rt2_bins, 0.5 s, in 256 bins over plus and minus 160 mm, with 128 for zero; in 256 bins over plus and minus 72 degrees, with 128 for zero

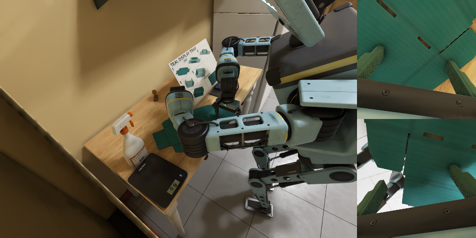R 337 17 19, -5 3 -100, 95 -31 -6, 109. L 566 134 20, 7 -2 -100, 97 -23 7, 109. Base. Camera 247 677 658, 37 -62 -69, -90 -41 -12

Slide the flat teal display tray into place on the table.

0 138 116 127 128 128 128 0 110 132 128 128 128 128 0 128 128 128
